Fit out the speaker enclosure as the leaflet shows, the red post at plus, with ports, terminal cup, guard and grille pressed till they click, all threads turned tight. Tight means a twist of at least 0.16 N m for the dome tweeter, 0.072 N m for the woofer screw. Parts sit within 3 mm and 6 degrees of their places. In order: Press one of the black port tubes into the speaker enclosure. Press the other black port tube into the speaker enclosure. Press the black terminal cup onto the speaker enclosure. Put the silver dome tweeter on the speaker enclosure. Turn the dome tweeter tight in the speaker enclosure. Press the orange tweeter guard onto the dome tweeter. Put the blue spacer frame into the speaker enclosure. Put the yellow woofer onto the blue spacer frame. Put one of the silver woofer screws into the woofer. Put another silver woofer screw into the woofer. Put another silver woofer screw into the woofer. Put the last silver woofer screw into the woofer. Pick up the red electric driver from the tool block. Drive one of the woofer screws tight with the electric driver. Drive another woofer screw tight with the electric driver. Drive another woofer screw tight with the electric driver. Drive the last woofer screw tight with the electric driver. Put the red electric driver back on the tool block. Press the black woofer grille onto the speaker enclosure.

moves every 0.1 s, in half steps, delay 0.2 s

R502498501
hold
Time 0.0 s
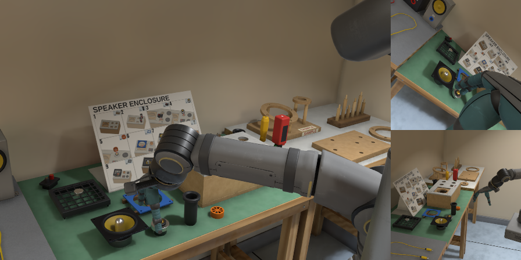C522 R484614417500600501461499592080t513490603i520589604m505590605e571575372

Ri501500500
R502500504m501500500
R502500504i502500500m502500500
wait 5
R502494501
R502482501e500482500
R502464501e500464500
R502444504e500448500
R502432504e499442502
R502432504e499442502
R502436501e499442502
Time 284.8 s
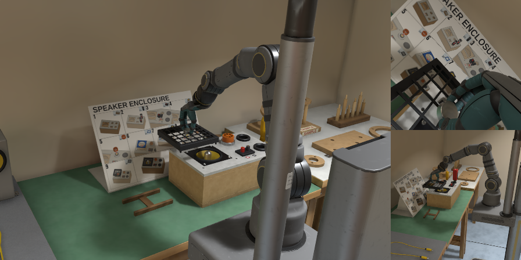C522 R508630562500600500442500582021t513520604i520555605m504553605e550550477

R562550490
R530540497
hold
hold
hold
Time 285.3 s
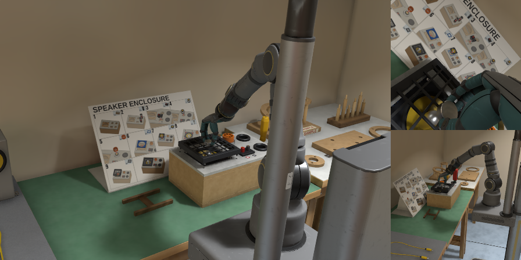C522 R518638561500600500441500581021t513520604i520555605m504553605e554549477

hold
hold
hold
R499500502
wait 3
R497504503500498500500
R495508506497496500500
R495514506
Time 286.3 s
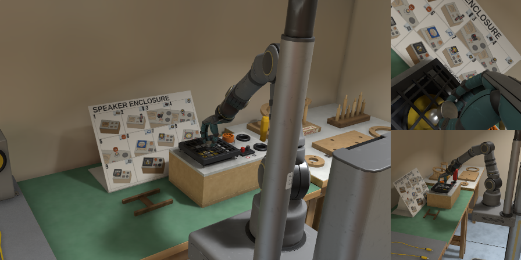C522 R518638561500600500441500581021t513520604i520555605m504553605e554550477

R498516506
R499514502
hold
hold
hold
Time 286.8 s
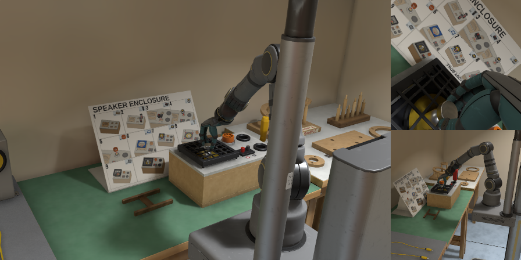C522 R517641561500600499440501580021t513519604i520554605m504553605e554551480

hold
R502504501
R502508501
R502514501
R499516502t501523493i498488496m501490496
R499522502
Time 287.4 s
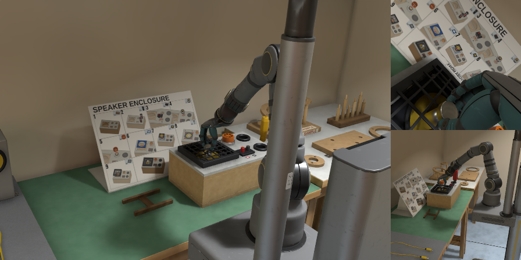C522 R518642561500600499440500580021t513519604i520554605m504553605e554551481

R499526502
R497530500
R497532500
hold
hold
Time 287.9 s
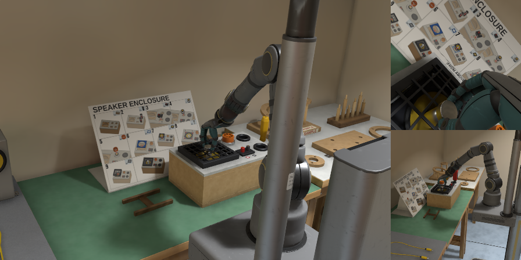C522 R518642561500600499440500580022t513519604i519554605m506553605e553551481

hold
hold
R497514500
R497500500
R497492500
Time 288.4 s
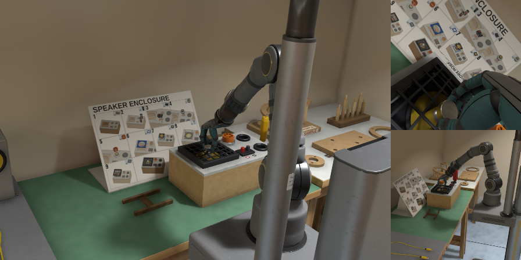C522 R518642561500600499440501580022t513520604i519555605m506553605e553551481

R497488500
hold
hold
hold
Rt502523493
hold
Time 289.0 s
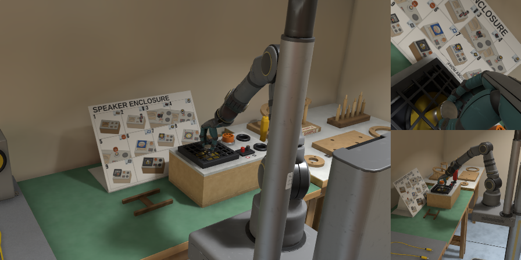C522 R518642561500600499440501580022t513520604i519555605m506553606e554551480

hold
R499494502
R499498502t502518496i499491498m499492496
Rt500506499i500497499m500497499
Rt500499500i500501500m500501500
Ri500502500
Rt500499500i500502500m500503500
Rt500499500i500503500m500503500
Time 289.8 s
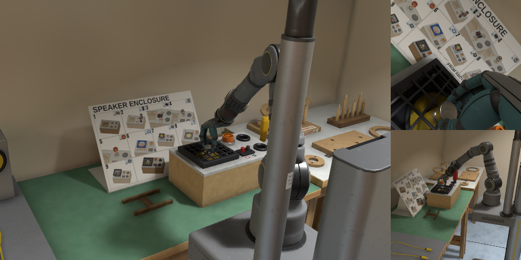C522 R518642561500600499440501580025t513517605i520556605m505554606e554551481

Rt500496500i500506500m500507500
R499500502t500492500i500509500m500511500
Rt500494500
Rt500498500
Rt500501500
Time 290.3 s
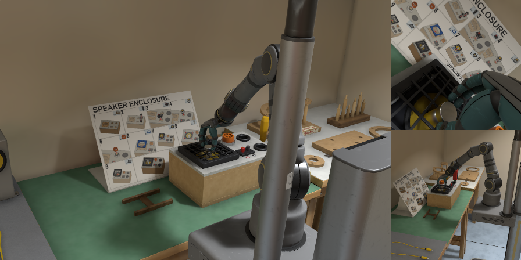C522 R517642561500600499440501580039t513512605i520564605m506564606e554551481

hold
Rt500501500
R500484500t500496500i500506500m500505500
R500456500t500492500i500509500m500509500
R500424500t500496500i500505500m500504500
R501396498t500493500i500506500m500506500
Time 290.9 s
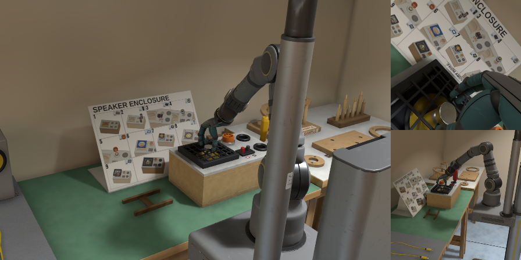C522 R517640561500600499440501580050t513508605i520571606m506571606e553550479

R503380497t500489500i500510500m500510500
R503370497t500485499i500515499m500515500
R504378495t500488498m500512499
R503394497
R503424497
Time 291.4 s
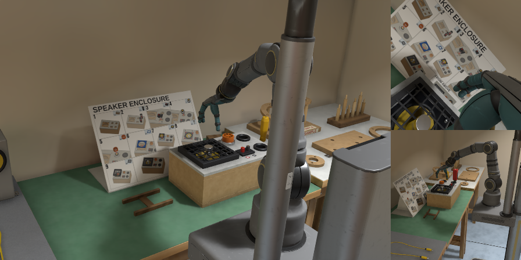C522 R518616561500600499440500580080t512492604i520588605m506587606e554548469

hold
R500482500
hold
hold
hold
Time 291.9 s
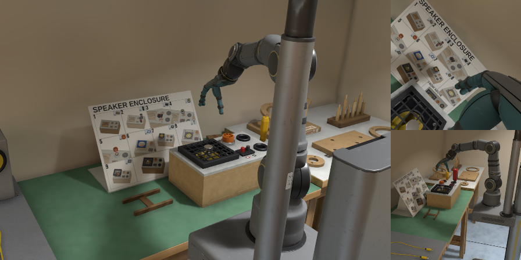C522 R518607560500600499440501580080t512489603i520589604m506589605e555547467

hold
hold
hold
hold
hold
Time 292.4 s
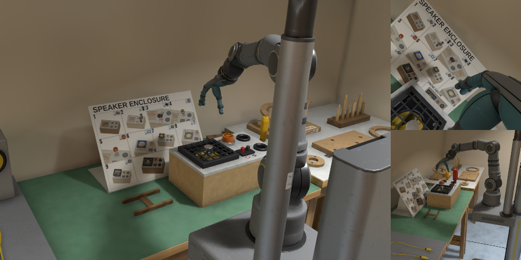C522 R518607560500600499440501580080t512489603i520589604m506589605e555547467

hold
hold
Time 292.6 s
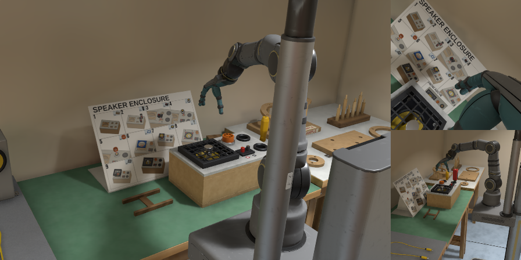C522 R518607560500600499440501580080t512489603i520589604m506589605e555547467

hold
hold
hold
hold
hold
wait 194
done
